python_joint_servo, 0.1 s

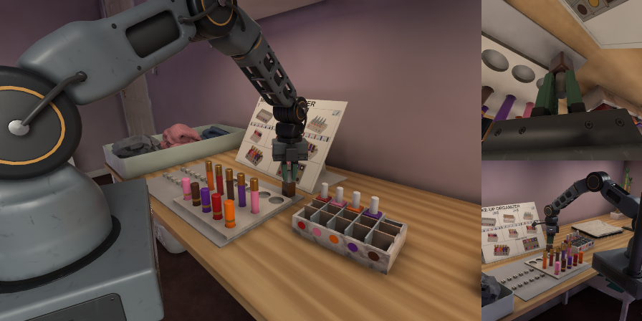R joints -23 56 77 0 47 -42, 565 218 76, 0 0 -100, 91 -42 0, 15. Torso joints 517. Base. Camera 196 -352 358, 34 88 -33, 93 -38 -5
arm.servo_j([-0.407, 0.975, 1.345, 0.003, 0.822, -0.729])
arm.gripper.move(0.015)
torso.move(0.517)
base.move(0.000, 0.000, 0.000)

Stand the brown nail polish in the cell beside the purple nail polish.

arm.servo_j([-0.407, 0.952, 1.351, 0.003, 0.839, -0.729])
arm.gripper.move(0.000)
